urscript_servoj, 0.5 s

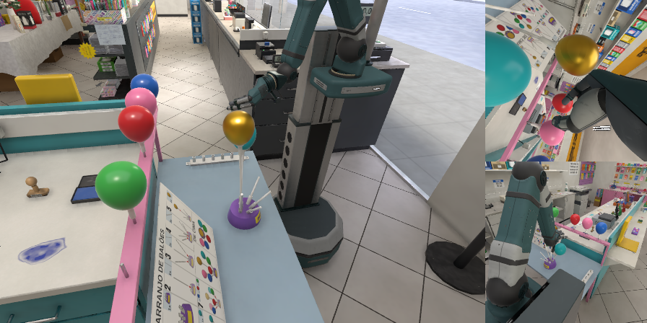R joints 71 29 133 -57 -71, 216 -537 275, -30 -86 -41, 92 -37 9, 15, tips 15 26 125, 15 68 125, 6 43 74. Torso joints 829. Base. Camera 1054 -720 673, -77 21 -60, 25 97 3
servoj([1.2394, 0.5117, 2.3256, -0.9941, -1.2340])
rq_move(215)
set_thumb([0.015, 0.026, 0.125])
set_index([0.015, 0.068, 0.125])
set_middle([0.006, 0.043, 0.074])
set_torso([0.829])
set_base([0.000, 0.000, 0.0000])

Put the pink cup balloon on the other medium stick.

servoj([1.3312, 0.6805, 1.9402, -0.7336, -1.3531])
set_middle([0.006, 0.044, 0.073])
set_base([0.000, 0.000, -0.0001])
